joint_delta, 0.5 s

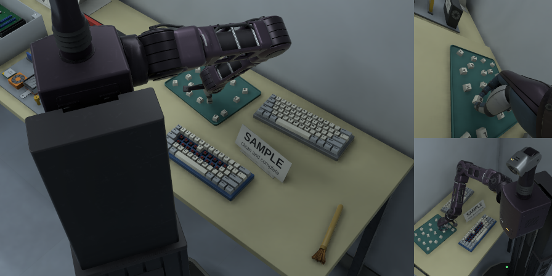R joints 43 72 -102 103 -5 -41 113, 363 -362 40, 0 0 -100, 95 -31 0, 4, tips 12 27 104, 13 50 105, 6 37 57, -8 33 50, -18 33 46. Torso joints 809. Base. Camera -781 -10 1260, 62 -18 -76, -31 -95 -2

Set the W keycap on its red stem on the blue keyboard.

R442587464687288567371496t500507498i501494498m500501497r499501499l500501498 B500500500
